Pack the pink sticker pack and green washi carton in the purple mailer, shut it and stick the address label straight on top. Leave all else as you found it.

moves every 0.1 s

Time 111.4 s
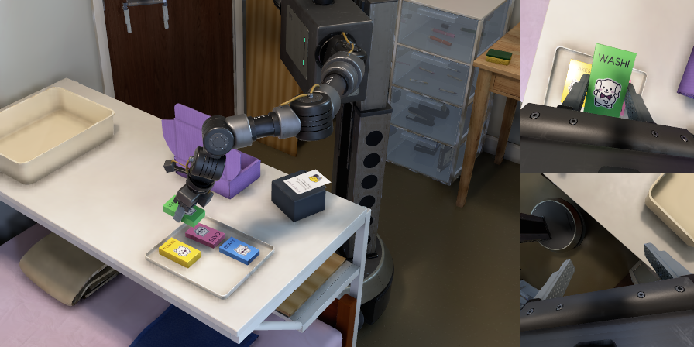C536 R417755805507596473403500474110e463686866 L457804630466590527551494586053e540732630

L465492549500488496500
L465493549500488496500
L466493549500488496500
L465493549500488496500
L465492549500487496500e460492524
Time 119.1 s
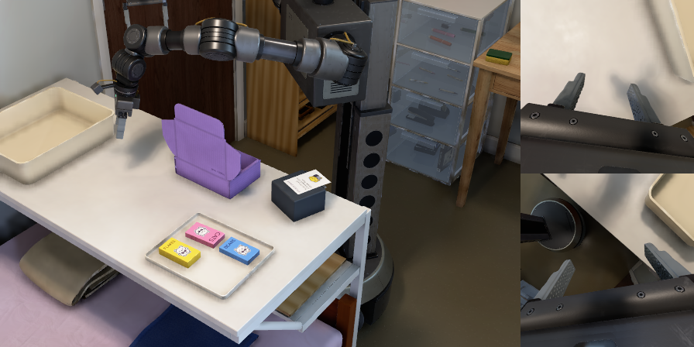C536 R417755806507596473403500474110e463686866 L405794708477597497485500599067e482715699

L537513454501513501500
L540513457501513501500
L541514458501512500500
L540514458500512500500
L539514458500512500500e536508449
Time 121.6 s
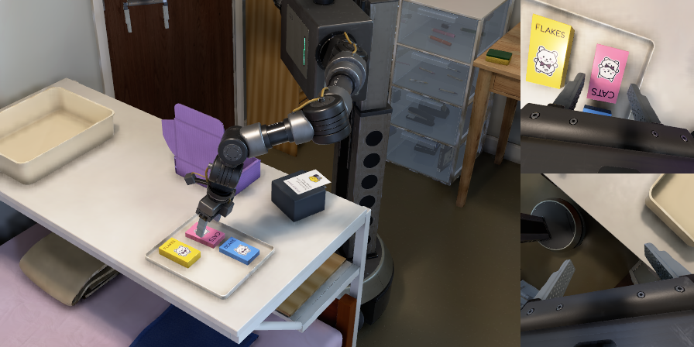C536 R418755805507596473403500474110e463686866 L473822632474595516553500585067e549734628

L496517501
L497515501
L498513502500500500497
L499509502
L499505501500500500497
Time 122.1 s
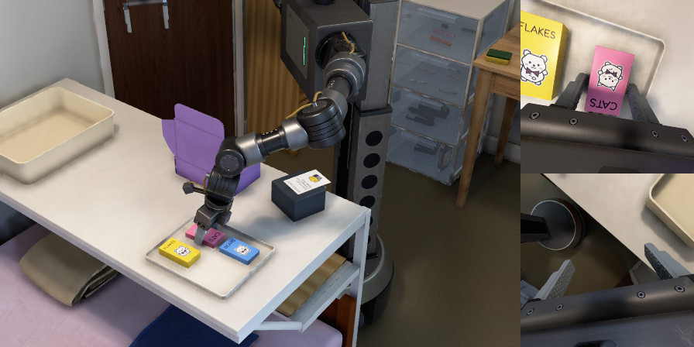C536 R418755805507596473403500474110e463686866 L471829633474595517554500584064e545737628

hold
L500500500500500500497
hold
L500500500500500500497
L500500500
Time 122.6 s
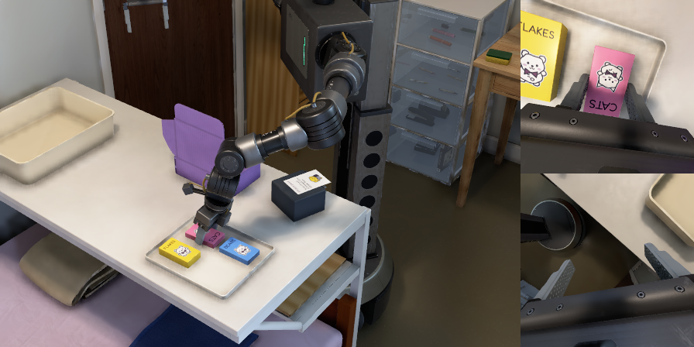C536 R418755805507596473403500474110e463686866 L471829633474595517554500584055e545737628

L500500500500500500497
hold
hold
L500475500
L500451500500499500500
L499436500499496501500
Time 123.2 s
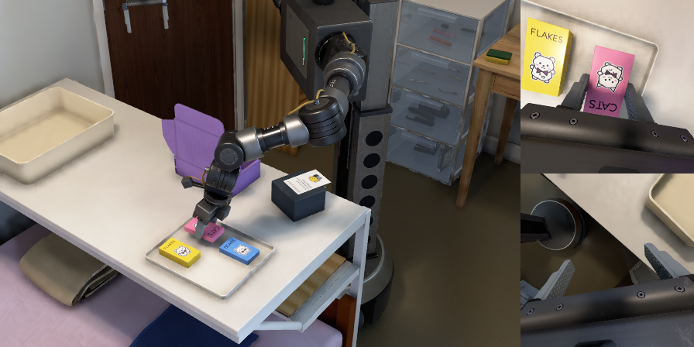C536 R417755805507596473403500474110e463686866 L471821632474595517553500585054e547733628

L501436500498492501500
L500436499498490502500e512473502
L499436499498490502500
L499436499498490502500
L499436499498489502500
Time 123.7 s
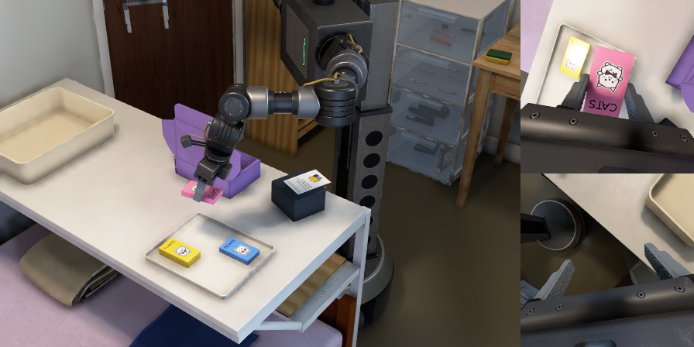C536 R417755805507596473403500474110e463686866 L471789632469595509539504592054e553721629

L499436500498489502500e501467509
L499437502498490502500e502461512
L497441511498490502500e500459515
L495448524499490503500e500462516
L491465541499490503500e496468516
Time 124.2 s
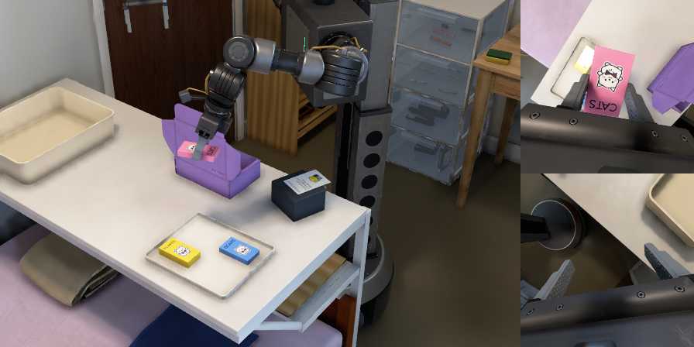C536 R418755805507596473403500474110e463686866 L470762635464593501524508597054e555704635

L490483552499490503500e491476514
L488494559499490503500
L487498561499490503500
L488500561499490504500
L488500561499490504500
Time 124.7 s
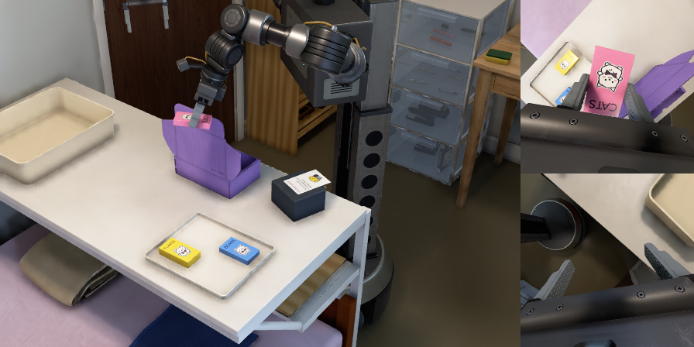C536 R417755805507596473403500474110e463686866 L464755664459591491504511599054e546693643

L488499561500490504500e467476530
L488499561500490504500e467469539
L488499561500490505500e468466547
L488499561500490505500e466470551
L489499561500490505500e465476554
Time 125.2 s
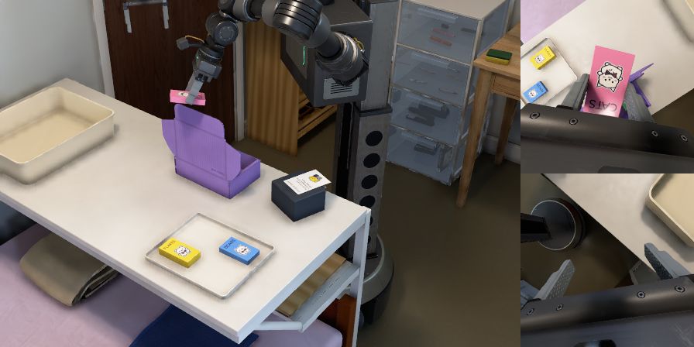C536 R417755805507596473403500474110e463686866 L458755695455587483486512598054e529679663

L488499561500491505500e465481557
L488497559500492504500e470484558
L489495555501494504500e476487555
L494496537e486492536
L498498515500499501500e494497514
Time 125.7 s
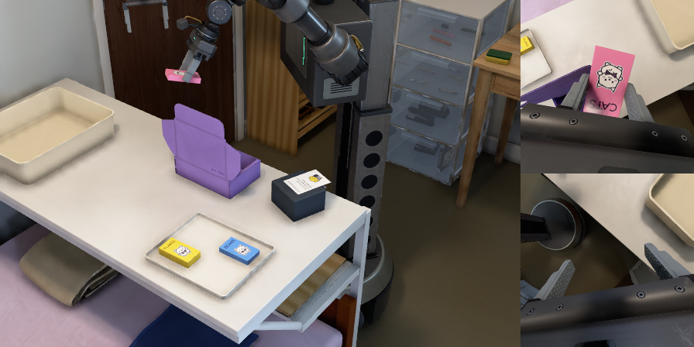C536 R417755806507596473403500474110e463686866 L453753722451584477474511596054e516671689

hold
hold
hold
hold
hold
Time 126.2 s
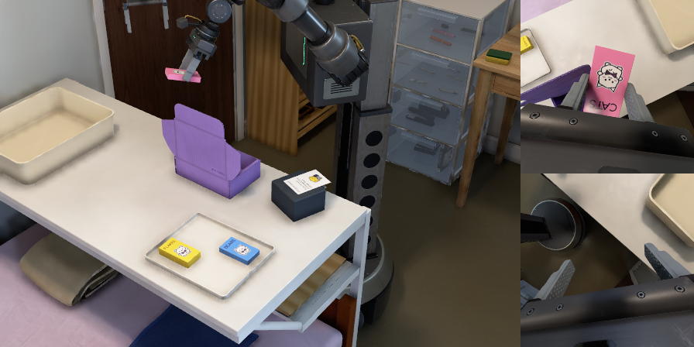C536 R417755805507596473403500474110e463686866 L453753722451584477474511596054e516671690

L500499501
hold
hold
hold
hold
B500500502
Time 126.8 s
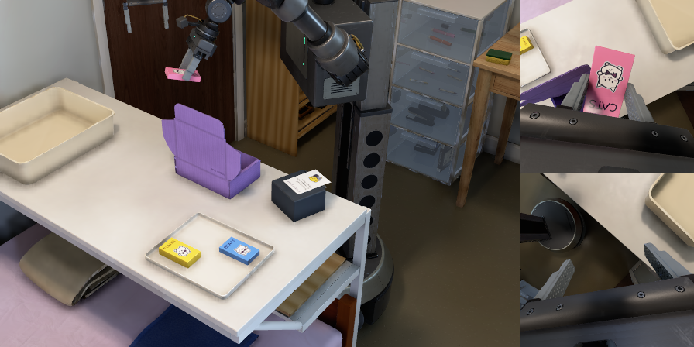C536 R417755805507596473403500474110e463686866 L453753722451584477474511596054e515671690

B500500507
B500500515
B500500524
L501500499 B500500532
R500500498 B500500540
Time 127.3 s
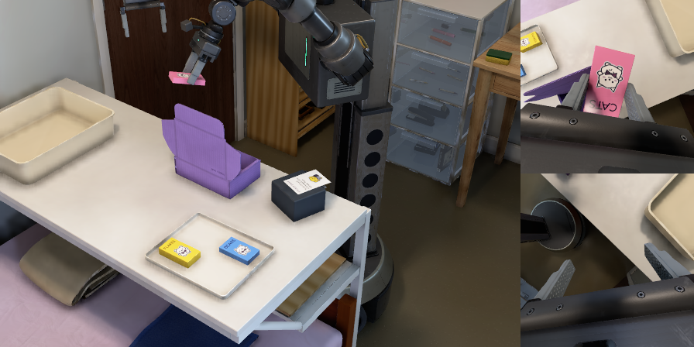C536 R417755795509596474405500468110e457686859 L457753715453584474467511594054e522671686

L501500499 B500500546
B500500552
R501499499 L501500499 B500500558
B500500564
L501499499 B500500569
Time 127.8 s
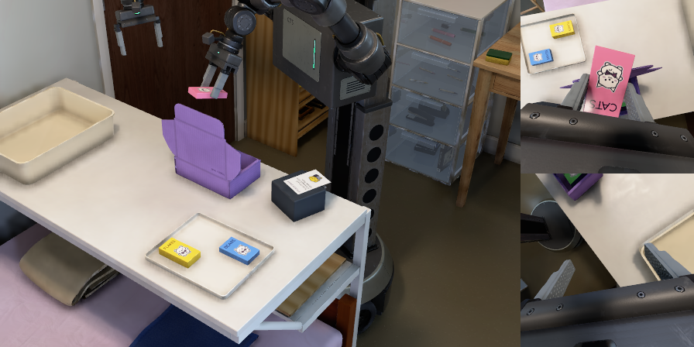C536 R418755763514596476414500449110e445686834 L475753693459584465449511585054e544671679

R501500499 B500500574
R501500499 B500500578
B500500579
L501500500 B500500581
B500500582
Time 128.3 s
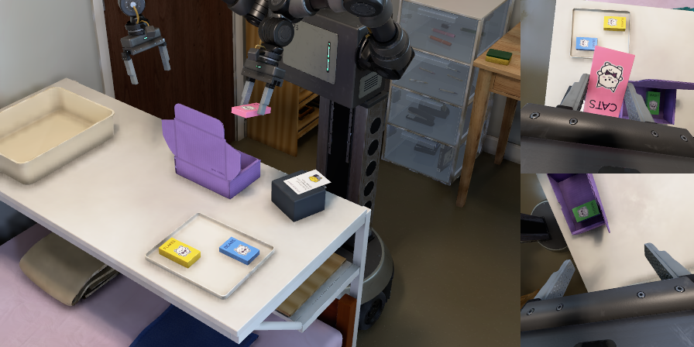C536 R432755720520596481432500426110e437686795 L506753669471584455426511567054e577671676

B500500583
B500500583
B500500581
B500500579
B500500576
